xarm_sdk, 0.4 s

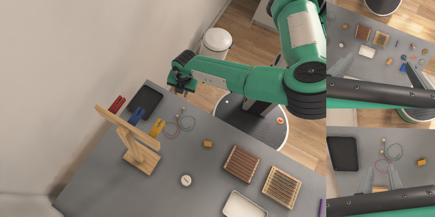R 357 -486 1026, 0 0 -100, -3 100 0, 30. L 419 40 1462, 0 0 -100, 0 100 0, 110. Camera 770 -394 1836, -36 -15 -92, -38 93 -1
right.set_servo_cartesian([357.3, -486.1, 1025.7, 179.9, -0.1, -178.0])
right.set_gripper_position(229)
left.set_servo_cartesian([419.1, 40.0, 1462.1, 180.0, -0.2, 180.0])
left.set_gripper_position(850)

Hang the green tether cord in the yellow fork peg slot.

right.set_servo_cartesian([341.9, -470.4, 934.0, 179.6, 0.3, -177.4])
left.set_servo_cartesian([418.8, 39.9, 1462.2, 180.0, -0.1, 180.0])
